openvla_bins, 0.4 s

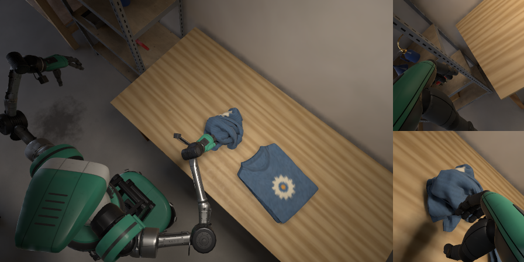R 35 68 1174, -1 31 95, 67 -70 24, 55, tips 15 12 124, 21 82 125, 4 83 125, -12 82 122, -28 84 109. L -570 -251 1057, 0 31 95, -68 70 -23, 96, tips 15 12 123, 21 -106 124, 4 -106 125, -13 -107 122, -28 -104 102. Base. Camera 2077, 0 -31 -95

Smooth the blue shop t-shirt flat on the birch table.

151 132 161 128 128 128 111 128 131 128 128 124 128 128 124 128 128 125 128 128 124 128 128 128 128 128 128 128 255 128 128 128 128 128 128 128 128 128 128 128 128 128 128 128 128 128 128
